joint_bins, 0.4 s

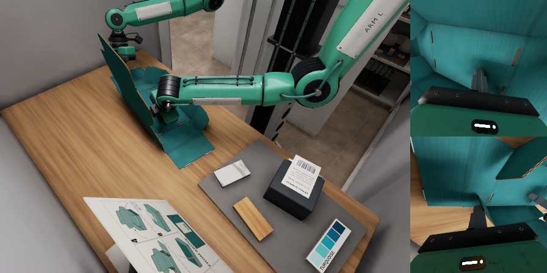R joints -10 12 18 92 41 -77 -39, 434 -372 48, 29 37 -88, -35 90 26, 0. L joints 19 -2 -55 66 35 -63 36, 428 -150 15, -6 -43 -90, 13 89 -44, 0. Torso joints 903. Base. Camera 736 354 642, -46 -42 -78, -72 69 6

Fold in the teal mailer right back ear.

117 118 120 146 118 130 138 0 128 128 128 128 128 128 128 1 128 128 128 128
